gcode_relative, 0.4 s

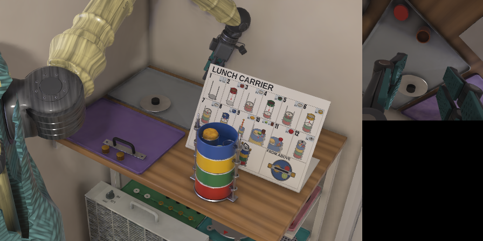R 680 -766 1022, 11 33 -94, -95 33 0, 55. Base. Camera -883 -268 1985, 79 -20 -59, -23 -97 2

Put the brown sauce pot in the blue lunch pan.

G91 G1 X2.8 Y-28.9 Z-46.4 A0.0 B0.0 C1.7 S54.7
